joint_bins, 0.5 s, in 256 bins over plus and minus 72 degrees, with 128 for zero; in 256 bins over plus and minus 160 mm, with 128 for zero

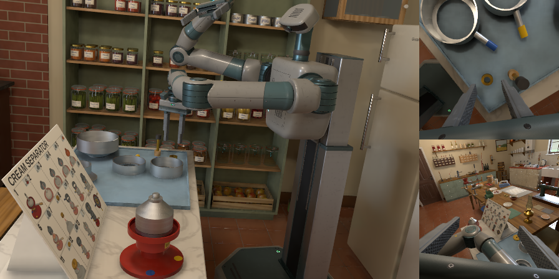R joints 94 30 -23 130 -94 91 61, 464 -55 597, 55 77 -32, 73 -63 -27, 128. L joints 87 -1 -90 92 -93 91 147, 517 -135 96, 0 2 -100, 81 -59 -1, 54. Torso joints 643. Base. Camera 801 1526 601, -25 -93 -28, -97 23 9

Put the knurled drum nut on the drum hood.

128 128 128 128 128 128 128 255 128 128 128 128 128 128 128 108 128 128 128 128
